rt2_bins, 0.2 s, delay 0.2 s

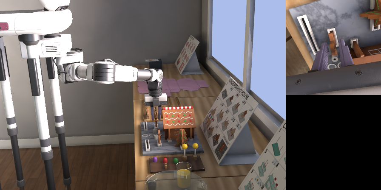R 655 -20 871, 0 1 -100, 100 1 0, 22. Base. Camera 589 -1731 1529, 0 95 -30, 100 -1 -4

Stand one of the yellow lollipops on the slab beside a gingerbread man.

0 130 120 162 127 128 135 203 128 128 128
